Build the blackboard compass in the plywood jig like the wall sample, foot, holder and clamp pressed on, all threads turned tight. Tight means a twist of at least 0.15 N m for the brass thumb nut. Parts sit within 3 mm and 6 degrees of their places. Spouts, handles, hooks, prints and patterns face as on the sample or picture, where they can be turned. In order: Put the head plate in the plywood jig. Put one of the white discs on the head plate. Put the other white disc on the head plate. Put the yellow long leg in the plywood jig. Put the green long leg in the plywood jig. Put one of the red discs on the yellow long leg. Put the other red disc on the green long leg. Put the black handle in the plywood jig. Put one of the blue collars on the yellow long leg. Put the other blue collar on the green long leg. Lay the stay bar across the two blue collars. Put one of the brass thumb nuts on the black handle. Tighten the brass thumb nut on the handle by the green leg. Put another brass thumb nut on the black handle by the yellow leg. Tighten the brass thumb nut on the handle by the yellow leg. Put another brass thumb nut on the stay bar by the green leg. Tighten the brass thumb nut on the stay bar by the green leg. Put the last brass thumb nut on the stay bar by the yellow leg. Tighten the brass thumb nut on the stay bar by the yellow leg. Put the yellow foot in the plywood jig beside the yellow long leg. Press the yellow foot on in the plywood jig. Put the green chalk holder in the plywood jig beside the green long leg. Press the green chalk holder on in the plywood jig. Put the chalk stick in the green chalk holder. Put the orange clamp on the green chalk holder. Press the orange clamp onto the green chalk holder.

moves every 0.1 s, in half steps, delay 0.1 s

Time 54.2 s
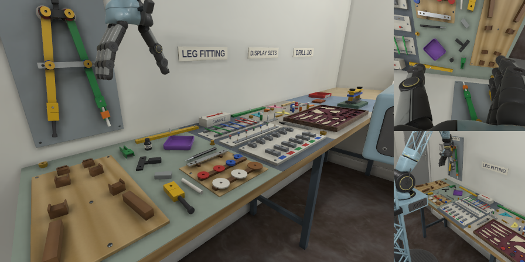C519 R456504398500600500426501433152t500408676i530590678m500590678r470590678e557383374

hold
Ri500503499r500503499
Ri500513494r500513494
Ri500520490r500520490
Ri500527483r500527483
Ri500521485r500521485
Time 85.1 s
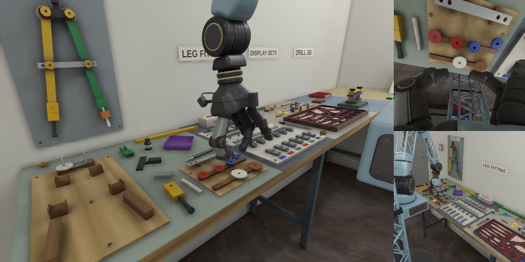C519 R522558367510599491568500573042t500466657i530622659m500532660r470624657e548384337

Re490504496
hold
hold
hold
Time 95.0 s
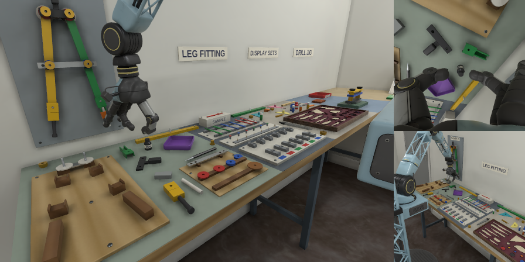C519 R450553412500600508413496549042t500466658i530625657m500531660r470625657e525409363

R556500583496434504500
R551500588497436503500
R544500593496438501500
R538500596496438501500
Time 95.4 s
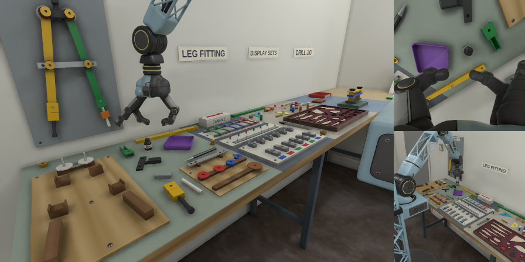C519 R461553429495600505400495503042t500466658i530625657m500531660r470625657e538407380

R537502603496436501500
R535504601496436501500e548540586
R524518590496448501500e531548575
R512528571497464500500
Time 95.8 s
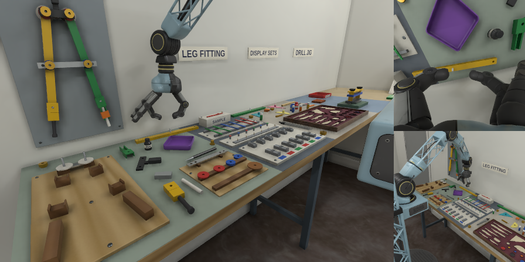C519 R468554449494600499409494459042t500466658i530625657m500531660r470625657e549413399

R503528540500480500500
R500522514500492500500
hold
R500504500
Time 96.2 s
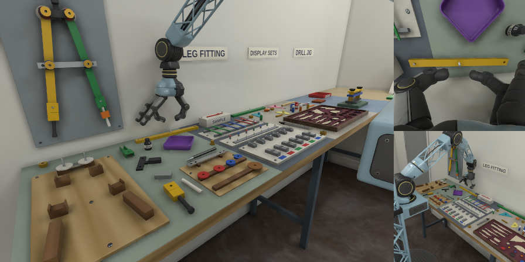C519 R469559456494600496415493448042t500466658i530625657m500531660r470625657e550421407

hold
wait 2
R500504500t500503500m500498500
R499514499t500507500m500494500
R499526499501500501500t500510500m500491500
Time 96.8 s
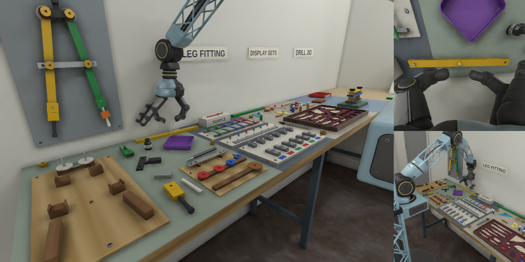C519 R469560457494600497415493448040t500467658i530625657m500530660r470625657e550421407

R497536497t500511500m500490500
R499538499501500501500t500500499i500499501m500498499r500499501
R499538499t500496500i500499500m500499500r500501500
R499528499t500499500m500497500
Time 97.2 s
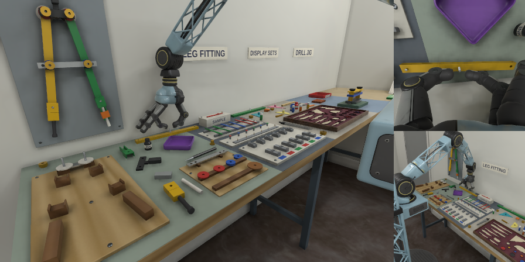C519 R468568456493600497415493448025t500474657i530624657m500522660r470625657e548425409

R499520499t500503500i500501499
Rt500506500
Rt500502500r500500499
Rt500502499i500496503m500496498r500499501
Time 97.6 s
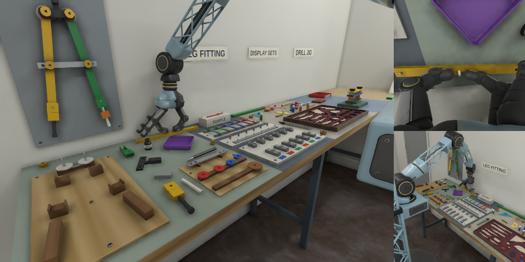C519 R468570456493600497415493448019t500477658i530625656m500519660r470623658e547427410

Rt500503498i500493506m500493497r500496504
Rt500501501i500501500m500499501r500504497
Rt500503501m500498502
Rt500504501m500497502
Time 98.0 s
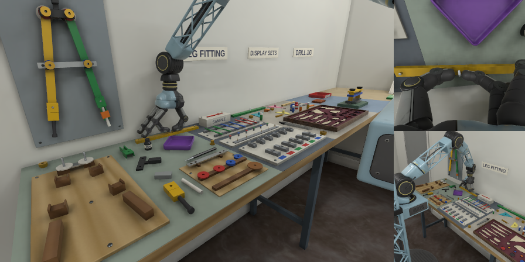C519 R468570456493600498415493448013t500479657i530623658m500515659r470622659e547427410

Rt500505500m500496500
Rt500505500m500495500
Rt500505500m500495500
Rt500504500m500495500
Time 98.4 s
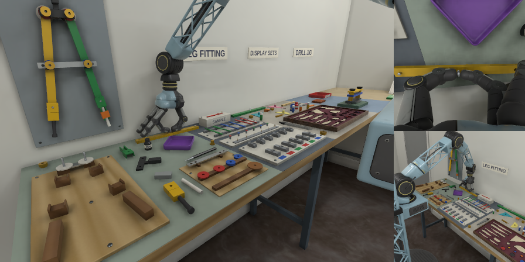C519 R468570456493600498415493448004t500484658i530625657m500511660r470623659e547427410

Rt500500499m500498499
Rt500502498i500496503m500495496r500499500
Rt500504497i500493506m500492494r500495504
Rt500505497i500493506m500491495r500492506
R500490500t500506497i500492506r500493505
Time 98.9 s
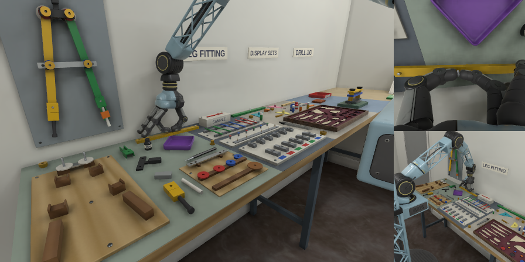C519 R468570456493600497415493448001t500485657i530620661m500509659r470616664e547427410

R500480500i500492506r500496503
R501460499i500492506r500499501
R500442492500502500500i500492505m500491495
R495422473500510500500i500492505
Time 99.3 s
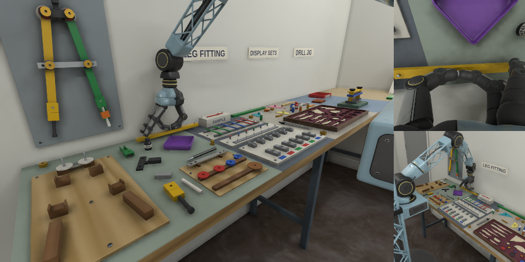C519 R468566456493600498415493448000t500485657i530612667m500509660r470608670e548424409

R488414449500518500500i500493504
R479422421500528500500i500492504r500499500
R472440400499536499500
R469460386499542499500i500495503r500499500
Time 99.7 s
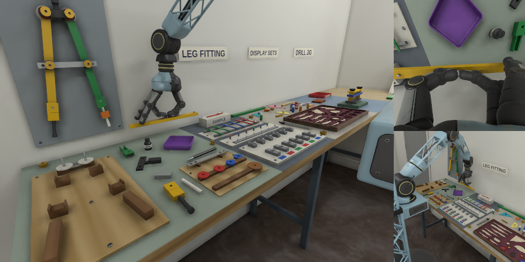C519 R466550447492600499409493459000t500485657i530602673m500509660r470608670e549412399

R464474382499544499500i500495502r500495503
R456486390499546499500r500493504
R445492402499546499500
R439498407499546499500
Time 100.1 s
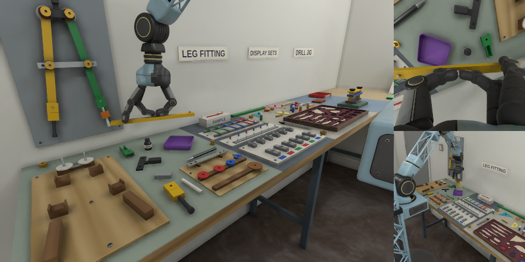C519 R458544424493600501401493489000t500485657i530595676m500509660r470603673e543403382

R441498406499546499500r500497501
R442498405499546501500
R442500405499546501500r500497501
R444500403500546500500r500496501
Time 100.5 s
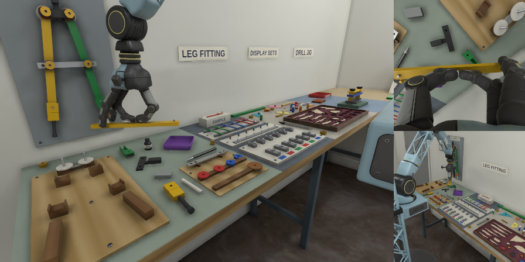C519 R446544404494600502403493522000t500485657i530595676m500509660r470598675e534403368

R445500402500546500500
R446500397500546500500
R449500397499546501500
R449500397500546500500
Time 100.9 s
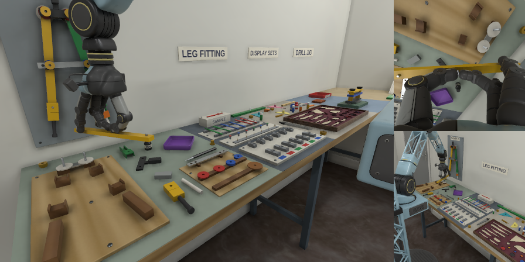C519 R434544384495600504415493553000t500485657i530595676m500509660r470594676e525404352

R451500396500546500500
R451498399501546501500
R455500403500542503500
R464506420499536501500
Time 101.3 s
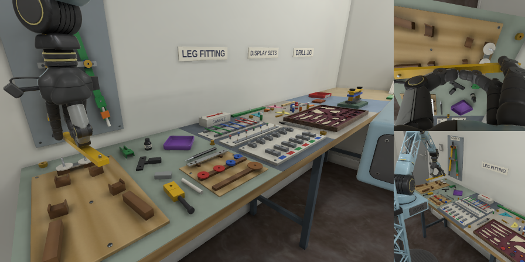C519 R424544363496600506438493578000t500485657i530595676m500509660r470594676e518408336

R472512440499528501500
R484518465500516500500
R493518485500506500500
R499510496
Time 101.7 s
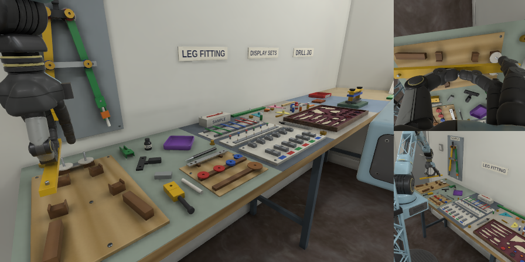C519 R418546350497600507455493589000t500485657i530595676m500509660r470594676e513412327

R500502500
hold
hold
hold
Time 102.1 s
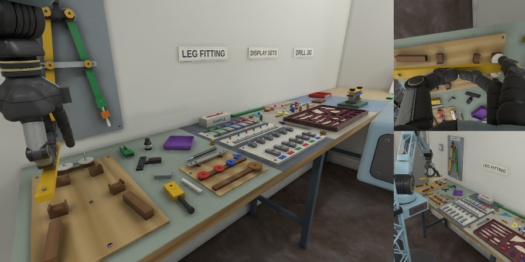C519 R417548349497600506455493589000t500485657i530595676m500509660r470594676e513413327

R501500501500502500500
hold
R500500500
R500500500
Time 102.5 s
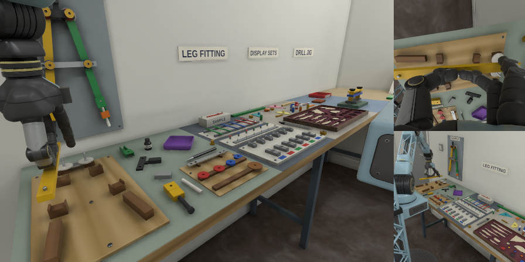C519 R417548349497600506456493589000t500485657i530595676m500509660r470594676e513413327

R500506500
R499516501503502500500
R500530503504506499500
R500538503507506498500
